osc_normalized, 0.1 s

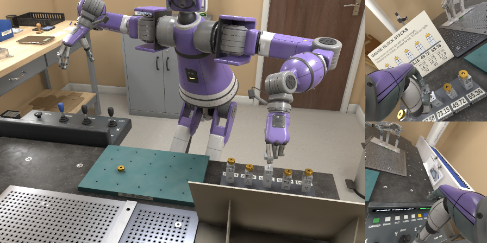R 350 -332 272, 0 0 -100, 95 -30 0, 96, tips 15 -12 123, 21 106 124, 4 106 125, -13 107 122. L 406 453 121, 0 0 -100, -94 -33 0, 10, tips 18 -29 107, 18 -64 108, 6 -45 63, -10 -42 56. Camera 1225 640 695, -76 -44 -48, -50 87 -1

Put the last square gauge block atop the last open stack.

[0.000, 0.000, 0.000, 0.000, 0.000, 0.000, -1.00, 0.000, 0.000, 0.000, 0.000, 0.000, 0.000, 0.000, 0.000, 0.000, 0.000, 0.000, 0.000, -0.003, 0.007, -0.016, 0.000, 0.000, 0.000, 1.00, 0.000, 0.000, 0.000, 0.000, 0.000, 0.000, 0.000, 0.000, 0.000, 0.000, 0.000, 0.000]
